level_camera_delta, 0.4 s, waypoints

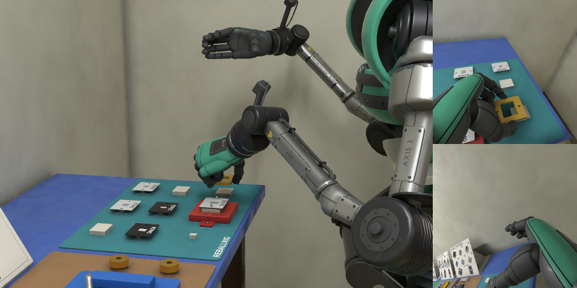R 31 137 1517, -34 14 -93, -93 -17 32, 96, tips 15 -12 123, 21 106 124, 4 106 125, -13 107 122, -28 104 102. L 5 374 1258, 12 79 60, 98 0 -20, 26, tips 14 -19 124, 15 -75 125, 6 -45 63, -10 -43 56, -22 -42 51. Camera 420, 0 24 97, 100 1 0

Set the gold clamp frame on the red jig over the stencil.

R500500499 L487495422500503500485t501487498i501512498m500500500r500500500l500500500
